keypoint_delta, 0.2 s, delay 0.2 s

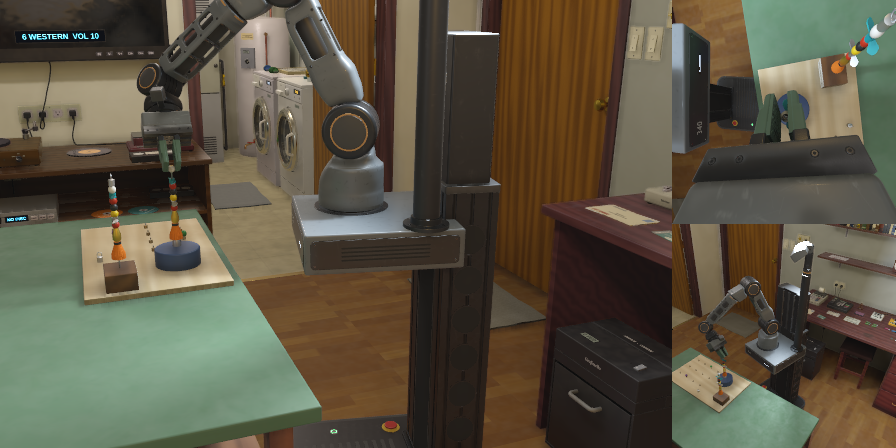R -328 286 1358, 22 74 -63, -94 -1 -34, 12. Base. Camera 516, 0 29 96, 100 0 0

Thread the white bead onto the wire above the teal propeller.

R500513500514501505486501495
